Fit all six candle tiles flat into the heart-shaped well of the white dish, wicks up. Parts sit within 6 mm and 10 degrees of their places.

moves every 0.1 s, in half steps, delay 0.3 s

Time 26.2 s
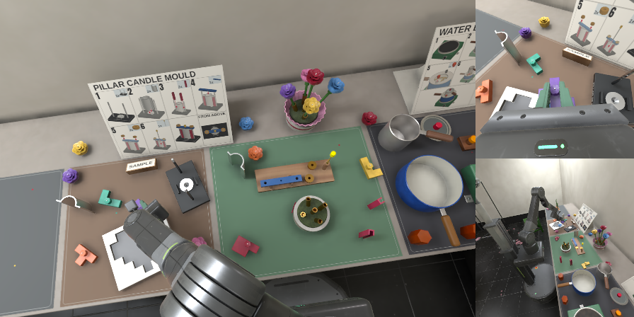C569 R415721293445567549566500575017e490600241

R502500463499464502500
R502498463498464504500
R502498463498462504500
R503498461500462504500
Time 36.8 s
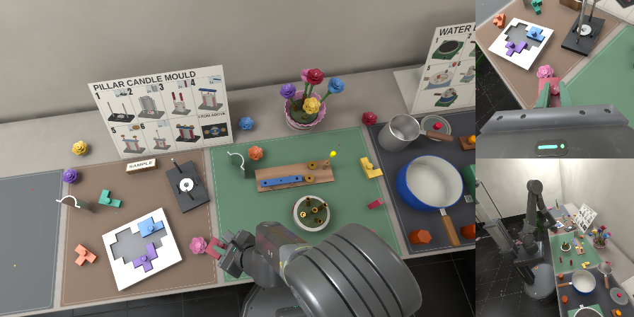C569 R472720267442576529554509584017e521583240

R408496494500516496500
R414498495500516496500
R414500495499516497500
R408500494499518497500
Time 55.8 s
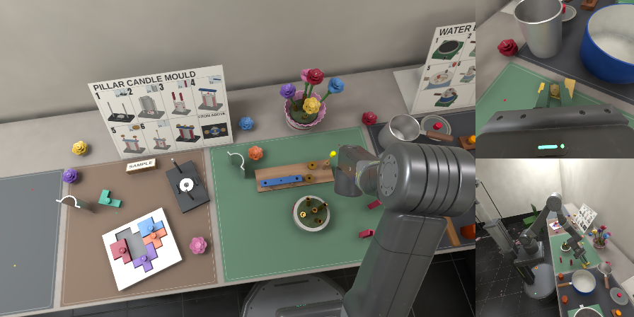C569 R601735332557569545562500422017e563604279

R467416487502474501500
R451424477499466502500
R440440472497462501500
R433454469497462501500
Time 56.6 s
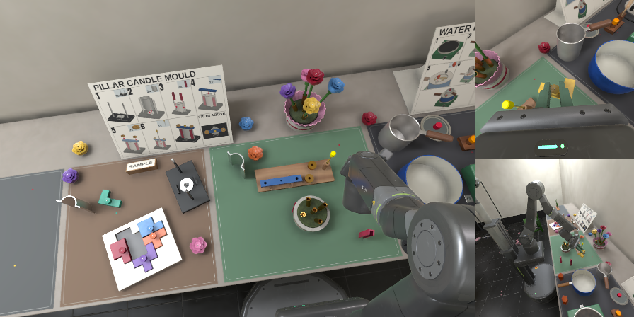C569 R582710324534570563588500453017e557582249

R422490459493464501500
R422494459493464501500
R422498459495462502500
R422500459496464500500
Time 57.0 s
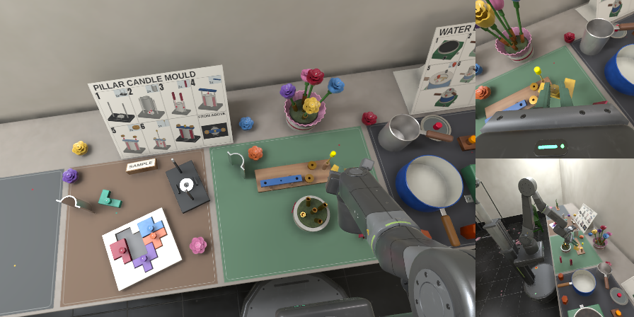C569 R565706316515573567598499479017e554577238

R429502462496468500500
R436502468496470500500e475496482
R437500470496470500500e473496483
R426498470496468500500e481496480
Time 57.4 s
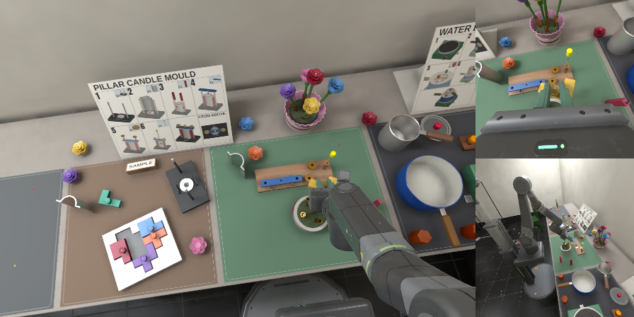C569 R548706307497576565600498506017e551575231

R421498465496464500500e490496480
R419498464498462499500e492498483
R419498466497462501500
R418500468497462501500
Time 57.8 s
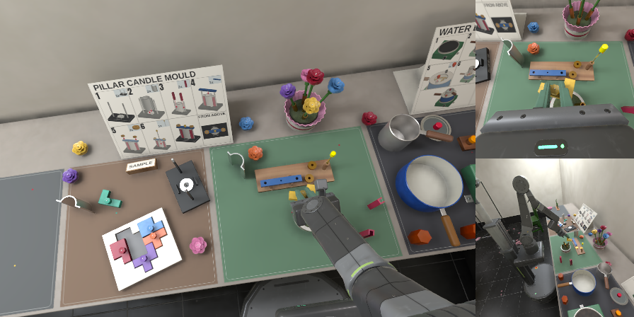C569 R532706300481578560595499531017e546574227

R417500470499462502500
R416498472499462502500
R417498474499462502500
R417498474499462502500
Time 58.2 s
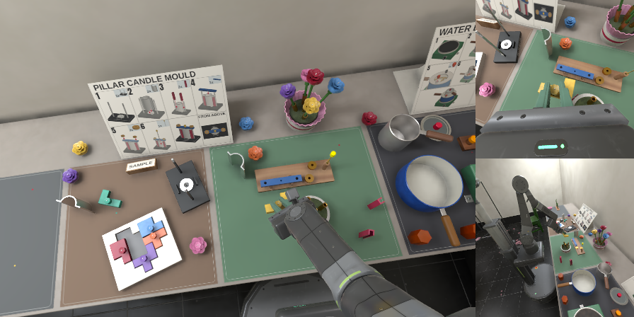C569 R514707293465579551582499557017e543574226

R416498476499462502500
R415498478501464503500
R415498478501464503500
R415496478501462503500
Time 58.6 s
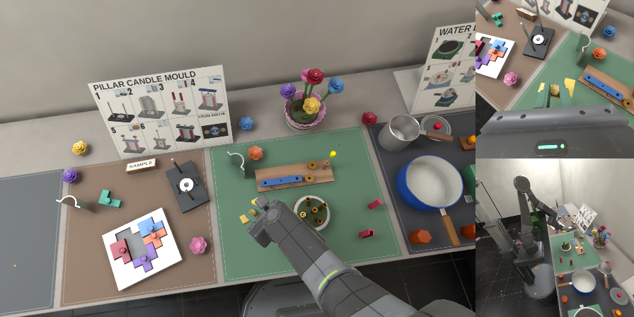C569 R495707287452579539562500578017e538575227

R416498481498462504500
R415498482497462505500
R417498483499462506500
R419496484499464506500
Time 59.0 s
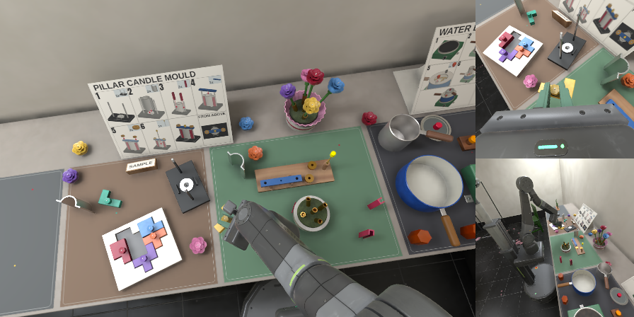C569 R476706282441578523538501593017e531577230

R418496486499464506500
R418498486501464507500
R420500487501464507500
R420500487499462506500
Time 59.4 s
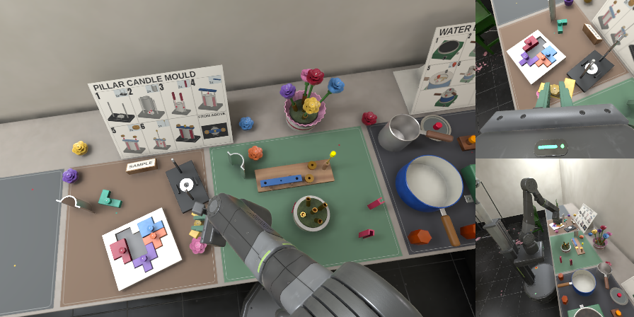C569 R457706279434575504510503599017e522581235

R421500490500462504500
R422502488500464504500
R423504486499464506500
R424508489499464506500
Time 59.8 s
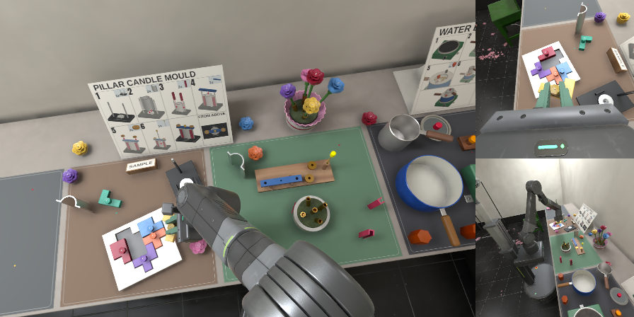C569 R439707276433573485481502598017e512587241

R425512489499464506500
R428518488500464504500
R429524487500464504500
R433534488500464504500
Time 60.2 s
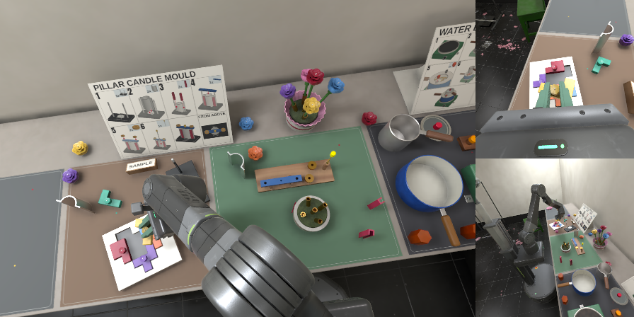C569 R421709274437570466454502589017e499597247

R443544489500468504500
R463550494499478502500
R480546495500486500500
R493532497
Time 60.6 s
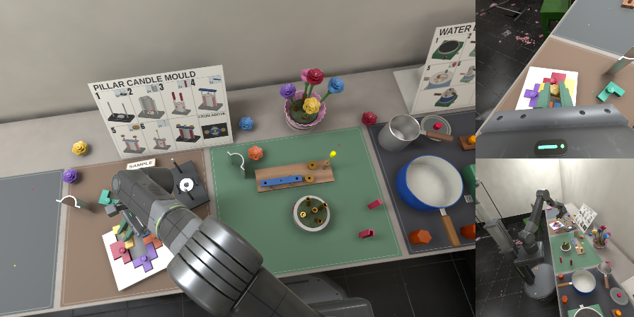C569 R406717271447569450432500573017e485611252

R501518498
R503508499
hold
hold
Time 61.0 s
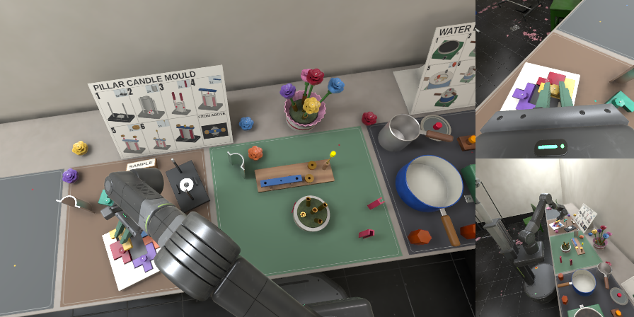C569 R403725271450569447427500569017e481619254

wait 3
R504496500
hold
hold
R504498497
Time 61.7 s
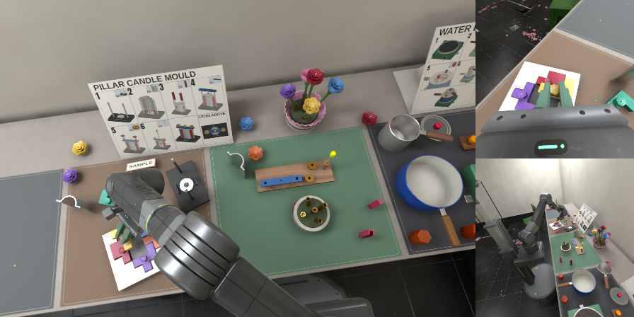C569 R403725271450569447427500569017e481619255

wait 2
R502506496
R503518495
R503524495
R502522496
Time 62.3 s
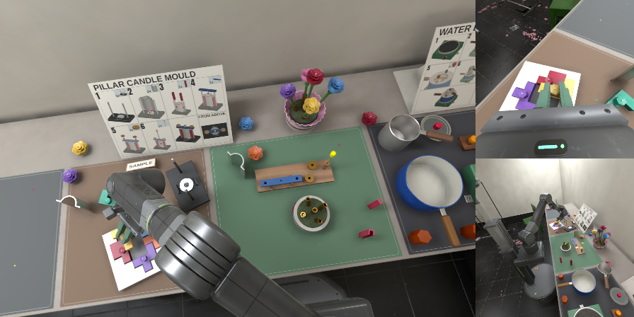C569 R404726271450569447427500569017e480619255

R501518498502500501500
R503516499
R503516499
R503514499
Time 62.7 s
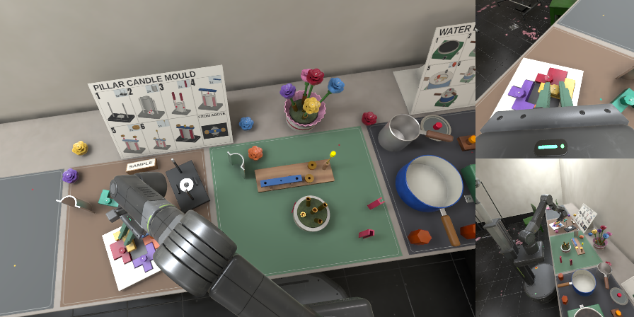C569 R404731270450569447427500569017e479622256

hold
R503500499
hold
hold
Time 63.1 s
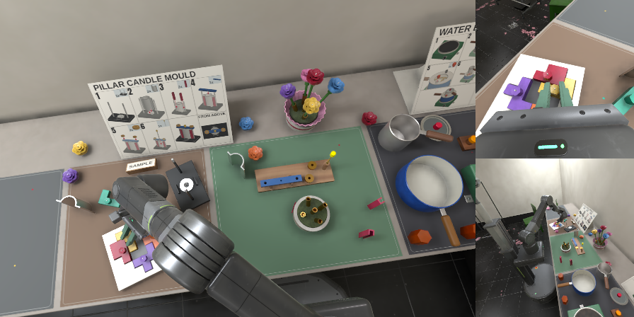C569 R404734270450569447427500569017e478624256

R501500498500500500510
hold
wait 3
R503496499
hold
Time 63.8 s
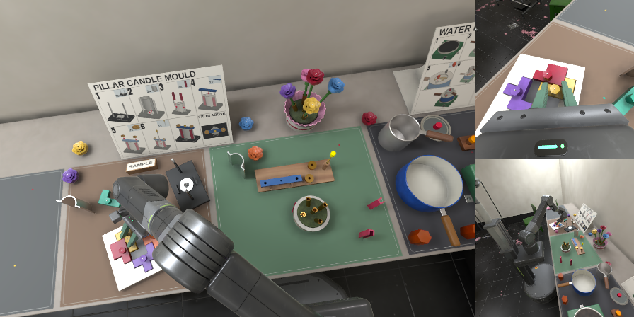C569 R404735270450569447427500569027e478624256

hold
R503488499
R501476498
R499464502500506500500
R496458505499516502510
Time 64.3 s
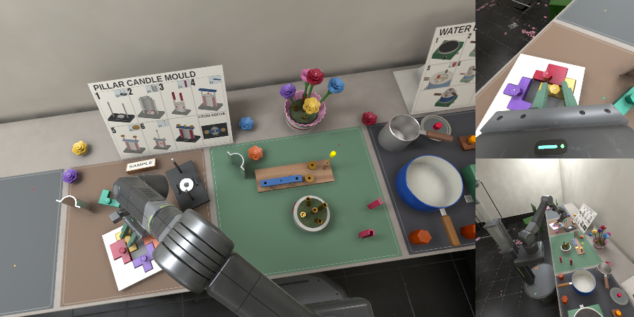C569 R404734270450569447427500569027e478623256

R489462510499524502500
R485476513499532502519
R485486513499536502500
R489488515499536502500
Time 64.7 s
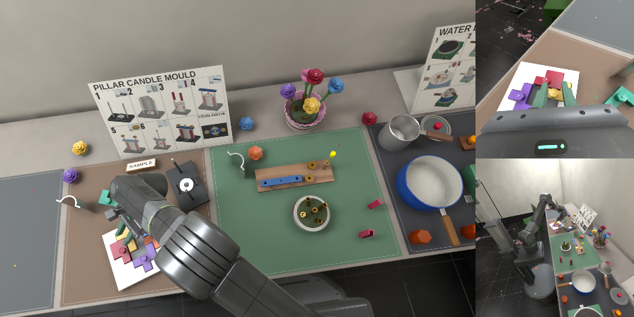C569 R402726272444568453435500576035e481617254

R489490515498536504500
R487494514500536504500
R487494514500534504500
R489494515500534504500
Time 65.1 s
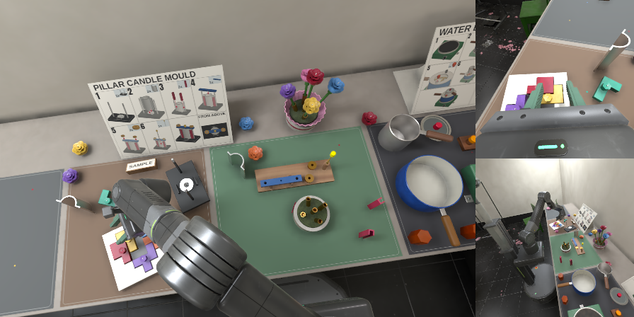C569 R399724275432567469459500591046e484613251

R489494515500536504500
R489494515499536506500
R491494515499534506500
R492496516500534504500
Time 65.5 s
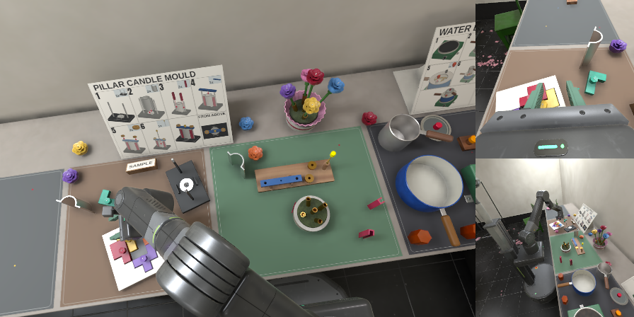C569 R396723279424564489485499599046e484610248

R491496515501536503500
R491498515501536503500
R492498516501536503500
R494498517499536502500
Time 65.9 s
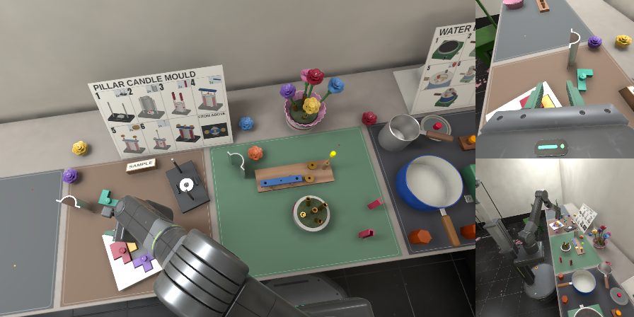C569 R393722283422562510512499599046e484609245

R493498514500536500500
R493498514502536501500
R493496514502534501500
R495498515502534501500
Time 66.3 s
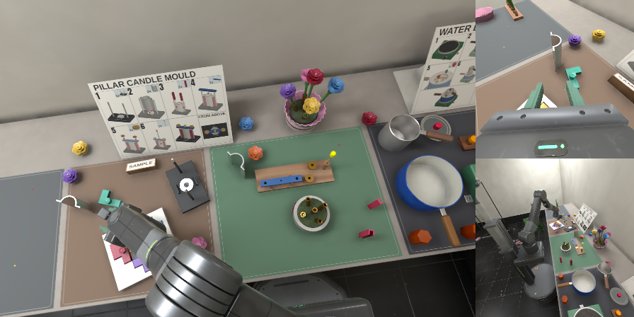C569 R391723287427561531539500592046e481609241

R496498514500536500500
R495498515501536503500
R495498515501536503500
R495498515502536501500
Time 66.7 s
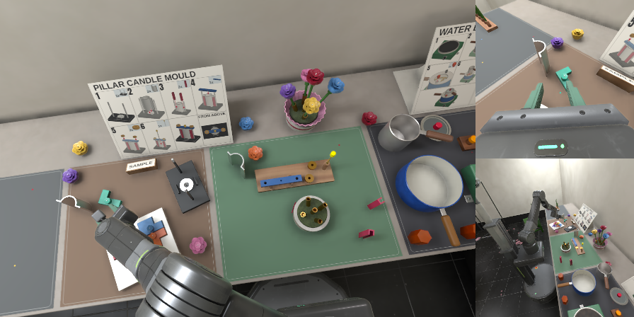C569 R389723290438561550562499578046e478611238

R495498515502534501500
R493498514502532501500
R492502516500528500500
R490504517502520501500
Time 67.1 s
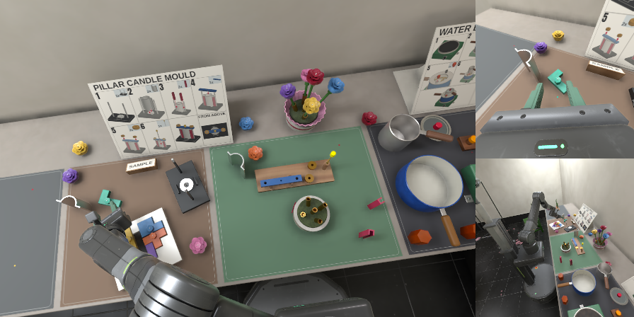C569 R388723294453559565581500559046e473615236

R491508515502512501500
R495510511
R499506506
R500500500
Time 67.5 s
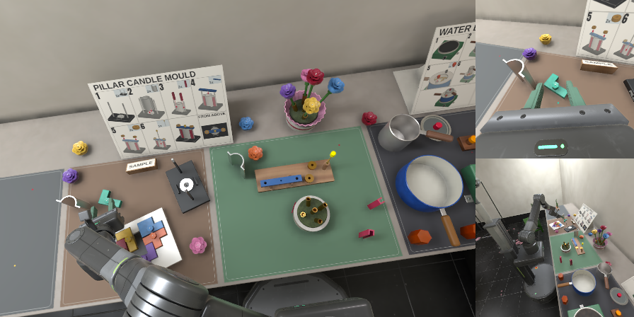C569 R385724298464559573589500545046e469620236

hold
hold
R499502506
R495510515
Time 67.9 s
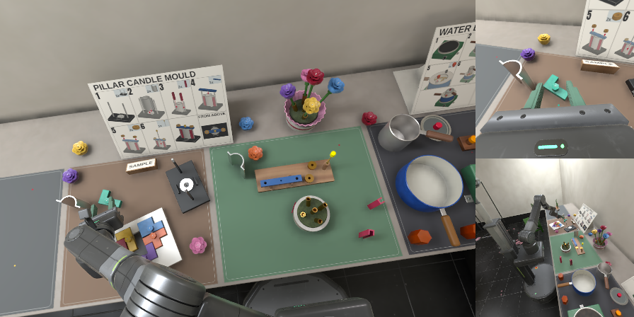C569 R385725299464559573590500544046e468622236

R489524524
R487534527499500502488
R491534520
R498530510500500500500
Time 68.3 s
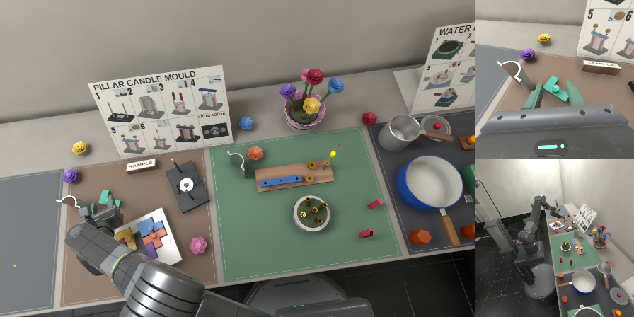C569 R383728302464559573590500545046e467625239

R502522501
R501512498
R502504496
hold
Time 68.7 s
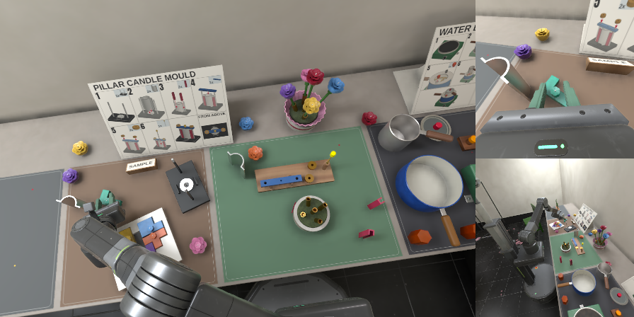C569 R382735305464559572590500544034e464631241

hold
R503498499500500500466
hold
hold
hold
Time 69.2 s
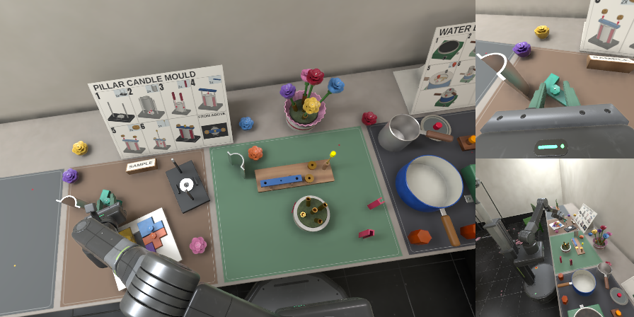C569 R382736305464559572590500544034e464632241

hold
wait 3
R501484498
R501468498500498500500
R505454494500488500500
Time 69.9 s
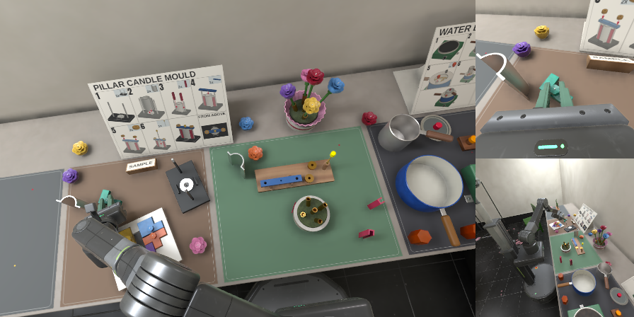C569 R382736305464559572590500544017e464632241

R509448491501478503500
R510458487501470503500
R512472484500464500500
R513480482500462500500
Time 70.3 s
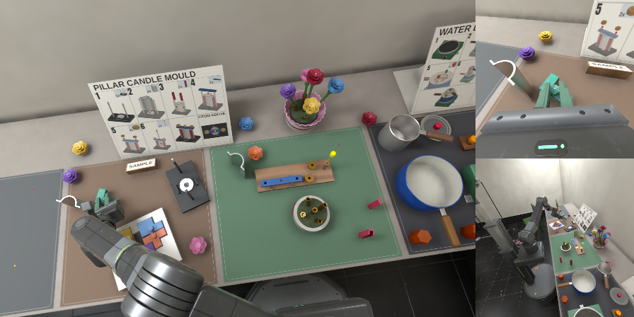C569 R382728304458559569585500552017e468624241

R514484480502462501500
R516488479502462501500
R516490479500462500500
R518490480502464501500
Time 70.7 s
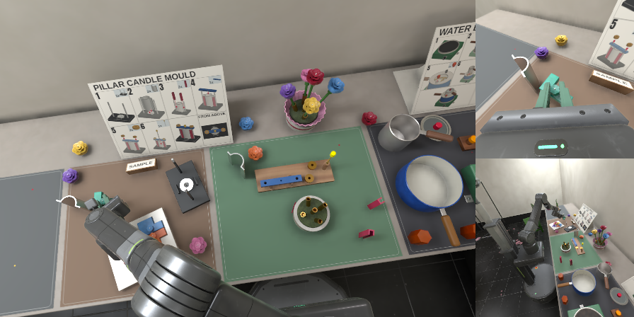C569 R385723300440558555567500574017e475616243

R519492478501462503500
R520494476499462502500
R523496475500462500500
R521496474502464501500
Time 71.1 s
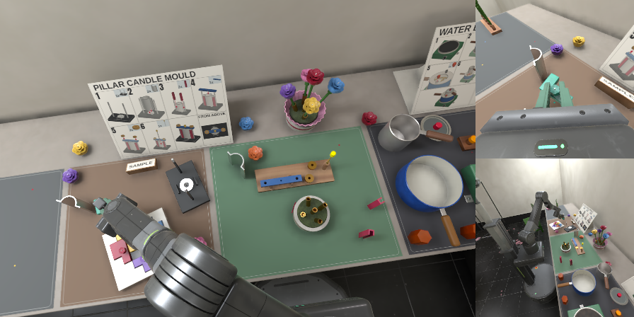C569 R388721296426557536543500590017e481612246

R523496475501464503500
R522496477502462501500
R522496477500462500500
R523498475500462500500
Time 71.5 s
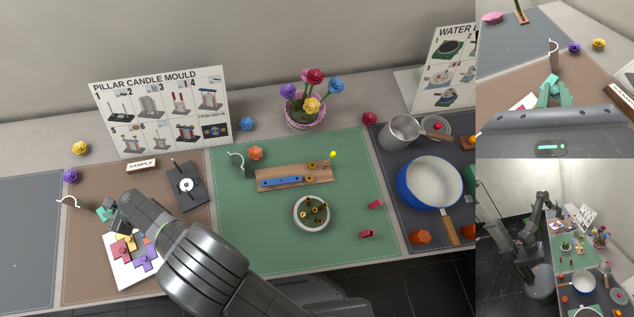C569 R393721290418556514516499599017e485610250

R523498475501462498500
R524498476501462498500
R524498476499462497500
R524498476499464497500
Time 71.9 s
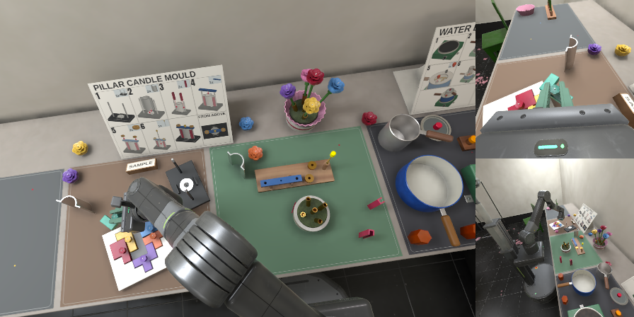C569 R397721285418557490487499599017e487611254

R526500477501464498500
R526500477500462500500
R527498475498462499500
R527498475501462498500
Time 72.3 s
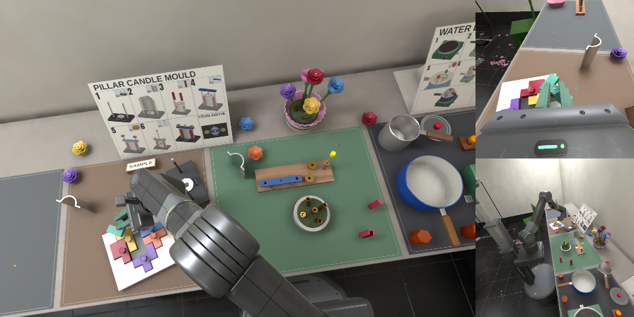C569 R403721280426558467459499591017e488613257

R527498475501462498500
R526498477500462500500
R526498477500464500500
R525498474500464500500
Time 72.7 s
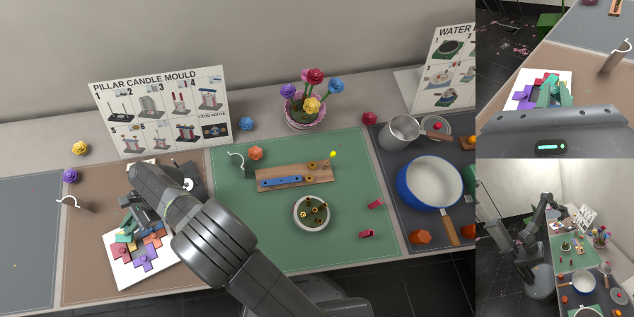C569 R408721275439559447434500576017e487616259

R522498473500464500500
R507506475500470500500
R495512478500478500500
R493518488500488500500
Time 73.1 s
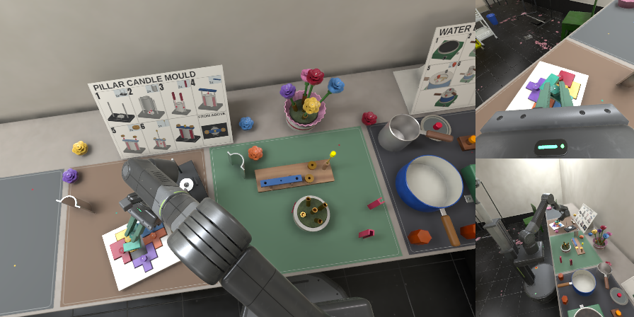C569 R413721270456559432416500554017e484619260

R497516496
R501510498
hold
hold
